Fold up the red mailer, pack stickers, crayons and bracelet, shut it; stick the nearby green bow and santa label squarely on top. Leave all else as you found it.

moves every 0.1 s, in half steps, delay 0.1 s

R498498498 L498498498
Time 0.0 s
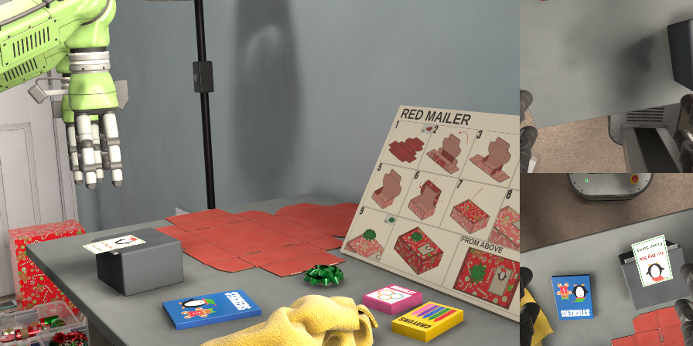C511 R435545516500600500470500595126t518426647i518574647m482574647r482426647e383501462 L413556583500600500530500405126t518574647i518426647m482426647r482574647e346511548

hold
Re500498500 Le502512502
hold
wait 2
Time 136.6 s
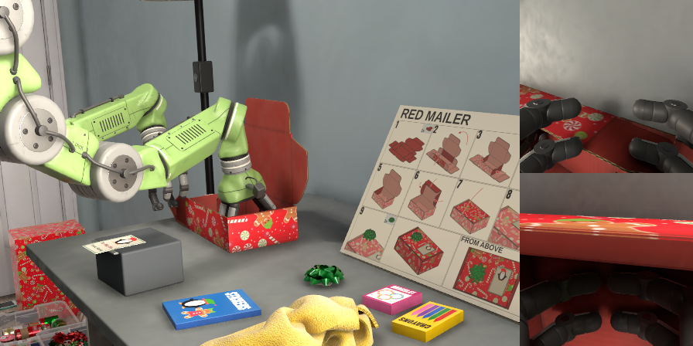C511 R489599601514598512415518451005t518488631i518509629m482511630r482488630e433549535 L446586630524585452461553575040t519528631i518472631m482472631r482528631e378542608

L545502502m500497501
Ri500522511 L548502496m500495502
Ri500523511m500514507 L547500492m500492504
Ri500524511 L539500491m500491505
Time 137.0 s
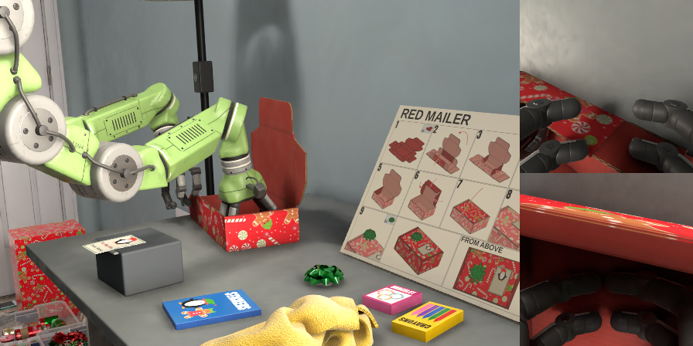C511 R490599602514598512415518451004t518488631i518507629m482510630r482488630e433549535 L454586632524585452461553575040t519528631i518472631m482478627r482528631e383541611

Ri500524511m500515507 L525500494m500488506
Ri500525511m500516507 Lm500486507
Ri500526511 L511502494m500484507
Rm500517507 Lm500482508
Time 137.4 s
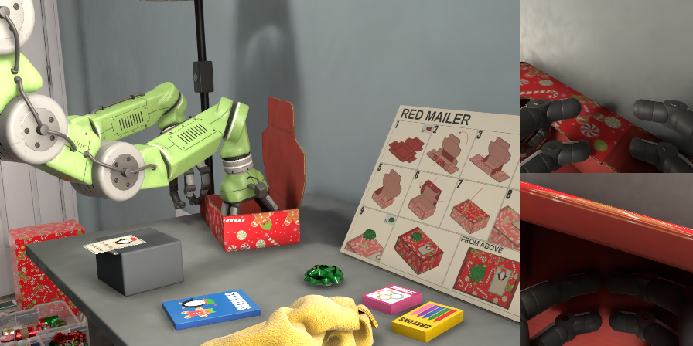C511 R490599602514598511415518451004t518488631i518508629m482510630r482488630e433549536 L458586631525585453461553575040t519528631i518472631m482480627r482528631e385541611

Ri500527511 L508502499500504502500m500481508
Rm500518507 L501502504498512502500m500480508
Ri500528511 L497502509498518500500m500480507
Ri500529511m500519507 L494500511498518500500
L490498514498518500500m500491502
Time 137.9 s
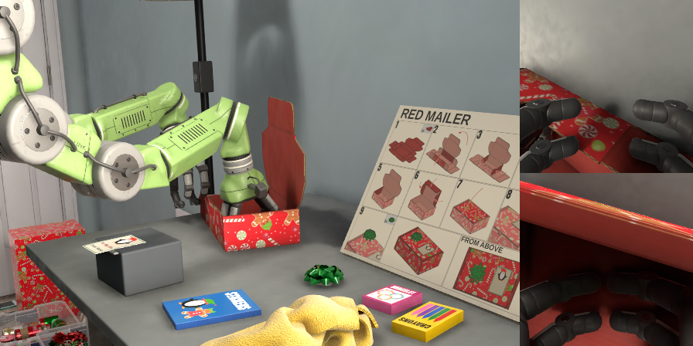C511 R490599602514598512415518451005t518488631i518509629m482510630r482488630e433549536 L457586632522584451465554577040t519528631i518472631m482469632r482528631e386540613

Ri500529511m500518507 L484498515498518500500m500506498
Rm500518507 L484498515496518501500m500512496
L487498517494518499500m500512496
Ri500529511 L493498517489514498500
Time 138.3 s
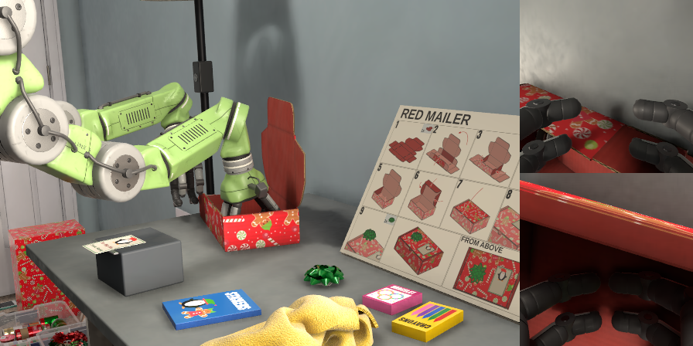C511 R490599602514598512415518451006t518488631i518510629m482512630r482488630e433549535 L455586635515583446477556580040t519528631i518472631m482465633r482528631e389536617

L499496520481506497500
L509496519481500497500m500502500
L519498515m500501500
Ri500529511m500517508 L526498510498500498500
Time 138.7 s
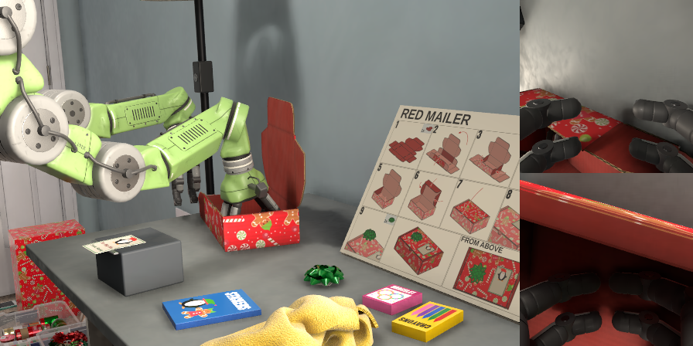C511 R490599602514598512415518451006t518488631i518510629m482512630r482488630e433549535 L454585639513576436483565574040t519528631i518472631m482471631r482528631e392532624

L528498507
Ri500530511 L531500505
L535500500
L538500495
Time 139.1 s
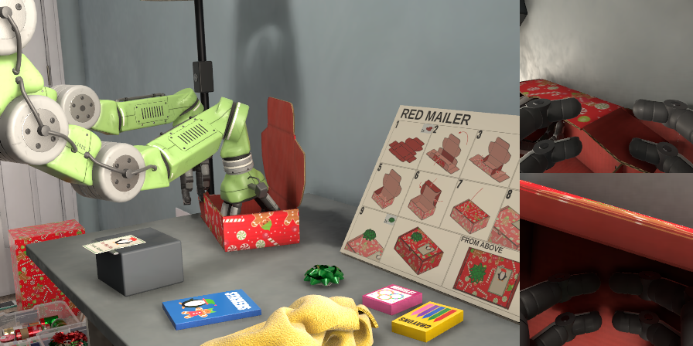C511 R490599602514598512415518451006t518488631i518510629m482512630r482488630e433549535 L460585641513575435483566573040t519528631i518472631m482472631r482528631e397530628

L537500492
L538500485
L535500482
Rm500517509 L528498485
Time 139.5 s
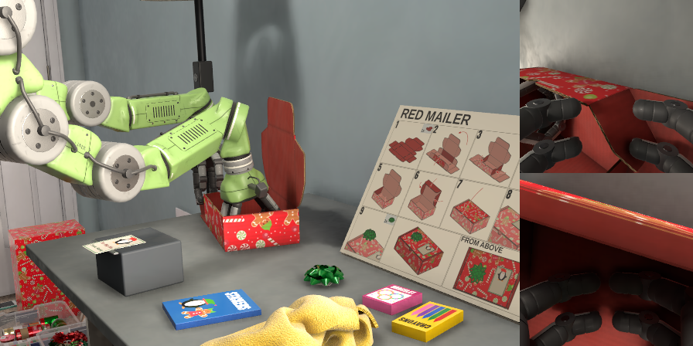C511 R490599602514598512415518451006t518488631i518510629m482512630r482488630e433549535 L468585639513575435483566573040t519528631i518472631m482472631r482528631e402528629

Ri500531511
hold
hold
hold
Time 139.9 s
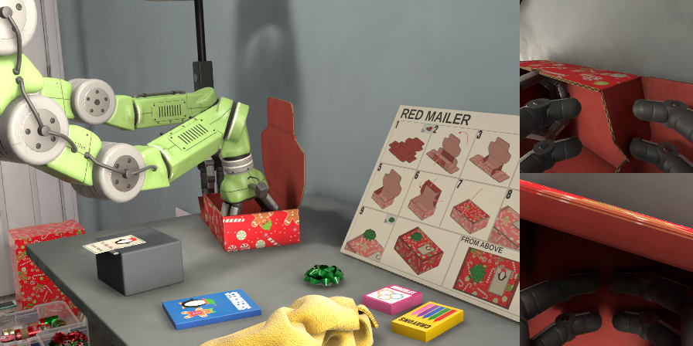C511 R490599602514598512415518450007t518488631i518510629m482512630r482488630e433549535 L471585637514575436483566573040t519528631i518472631m482472631r482528631e405527628

hold
L498500498r500499500
hold
L498500498
hold
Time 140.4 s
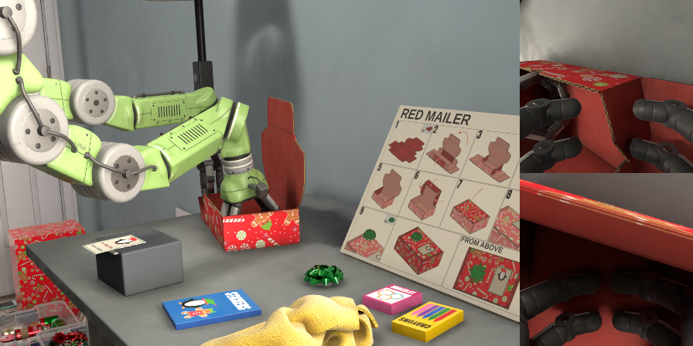C511 R490599602514598512415519450007t518488631i518510629m482512630r482488630e433549535 L471585638514575436483566573040t519528631i518472631m482472631r482528631e404528628

hold
hold
L512500488
Rm500516509 L522500476r500499500
Ri500532510 L527500469
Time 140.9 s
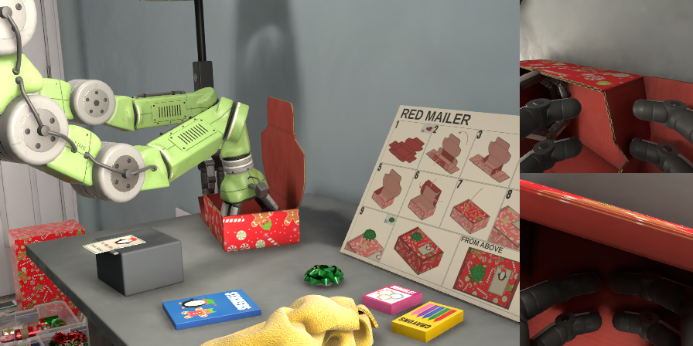C511 R490599602514598512415519450007t518488631i518510629m482512630r482488630e433549535 L472585636514575435483566573040t519528631i518472631m482472631r482528631e405528628

L525500469
L521500470
L517500467500498500500
Ri500531511m500516510 L504500467
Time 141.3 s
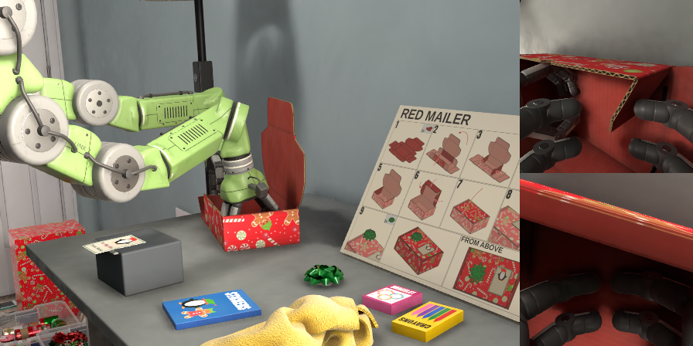C511 R490599602514598512415519450008t518488631i518511629m482512630r482488630e433549535 L477585630514575436483566573040t519529631i518472631m482472631r482527631e407528625

Ri500530511 L494500467t500498500r500501500
L487500470
L483502474
L489502486t499499500
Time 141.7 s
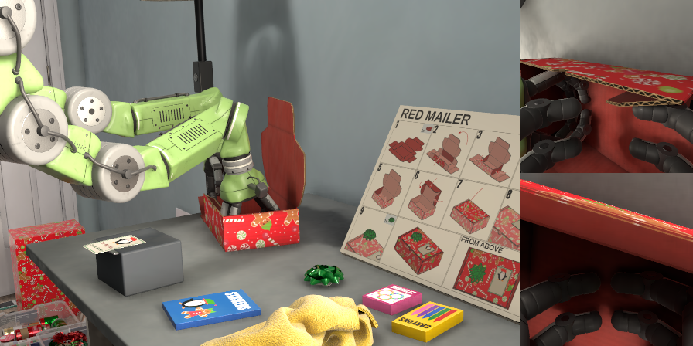C511 R490599602514598513415519450008t518488631i518512629m482511631r482488630e433549535 L476585624514576436483565574039t519528631i518472631m482472631r482528631e404531620

Ri500529511m500517509
L500500500
Rm500518509
hold
Ri500528511
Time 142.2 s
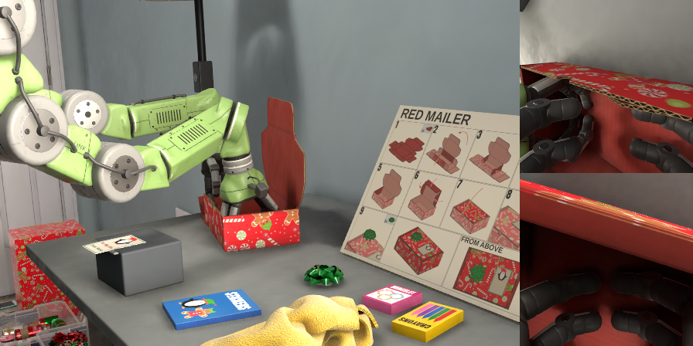C511 R490599602514598513415519450008t518488631i518512629m482511631r482488630e433549535 L475585622514575436483566573039t518527631i518472631m482472631r482528631e403533619

Lt500501500
R486540488 L493500497500494500500
R488536490 L489500494500488500500
R488530490i500527511 L484502491500486500500
R490524492m500517508 L484502489500486500500
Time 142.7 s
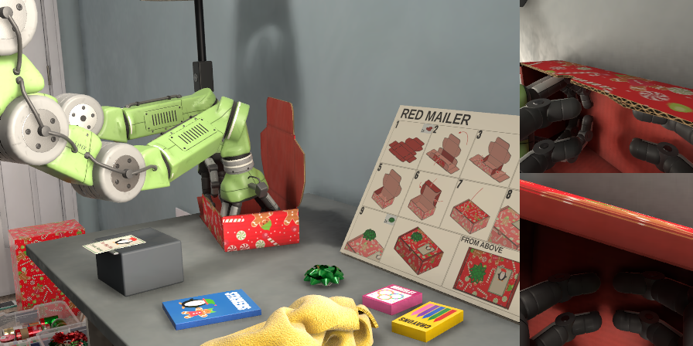C511 R490599602514598512415518450010t518488631i518514630m482514632r482488630e433549535 L474585622518576437479566572040t518528631i518472631m482472631r482528631e400534617

R492522491i500523509 L486500488500486500500t501500500
R495520493i500520508m500512505 L488500490500486500500
R495520493i500517507m500508504 L490500492
Ri500514507m500504503 L495500495498496500500
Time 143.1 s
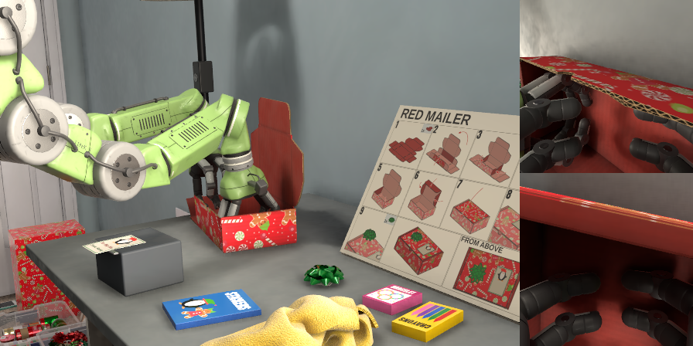C511 R490598602513598512415518450017t518488631i518521634m482522635r482488630e433548536 L471585620524576439472565571040t518528631i518472631m482472631r482528631e394538613

Ri500511506m500501502
Ri500509506m500499501 Lt500499499
R497522492i500507505m500497501
R496516490i500505505m500495500
R498510488i500504505m500494499
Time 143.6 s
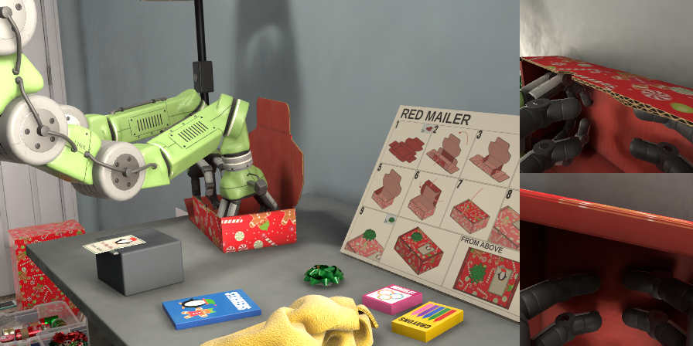C511 R490598602513598512415517450016t518488631i518520634m482521635r482488630e433548535 L471585620524575439472566570040t519529630i518472631m482472631r482528631e393539613

R500504486i500503504m500494498 Lt500498500
R502498486i500503503m500495497 L499500496
Ri500502502m500497497 L493500493500494500500
Ri500500501 L486500488500486500500
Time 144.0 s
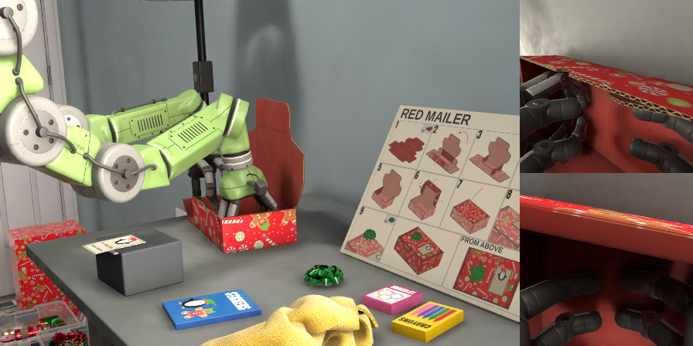C511 R490597600513598511415517451014t518488631i518518635m482514633r482488630e433549534 L471585620524575439472566570039t519527630i518472631m482472631r482528631e393539613

Ri500498499 L481498483500480500500
Ri500497498 L480498481500480500500t500501501
Ri500496498 L485500482500482500500
Ri500496497 L487502486500486500500
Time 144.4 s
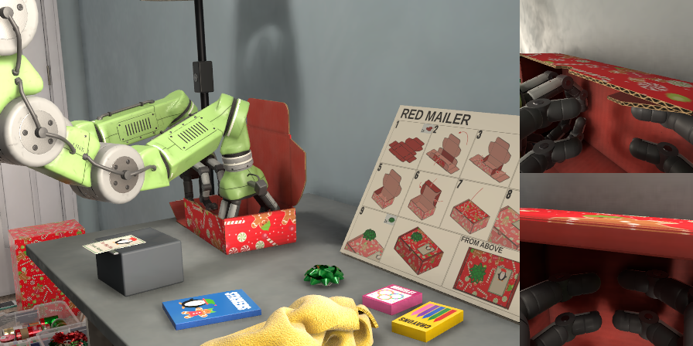C511 R490598600513598512415517451013t518488631i518517635m482512631r482488630e433549534 L468585617531575442463566566038t519527630i518472631m482472631r482528631e386543608

Ri500496497 L492500491500492500500
Lt500501500
hold
hold
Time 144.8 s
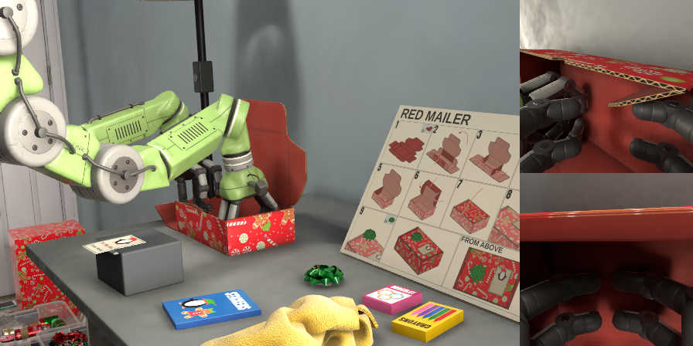C511 R490598600513598512415517451009t518488631i518513631m482512631r482488630e433549534 L466585616535576445459566563039t519528631i518472631m482472631r482528631e382545605

hold
hold
R497498496 L497500496t500500499
hold
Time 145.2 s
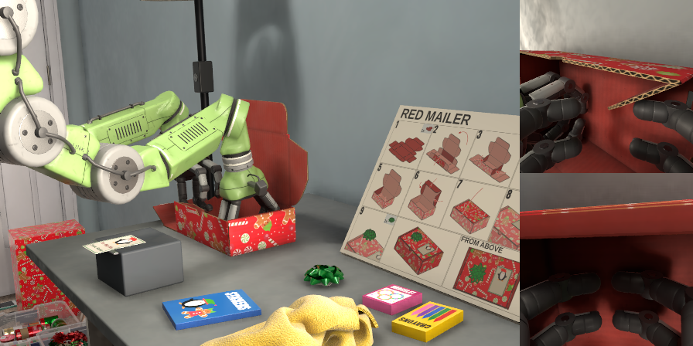C511 R490598600513598512415517451008t518488631i518512631m482512631r482488630e433549534 L466585616535575445459566563040t519528631i518472631m482472631r482528631e382545605

R499498496
L498498498
hold
Lt500499501
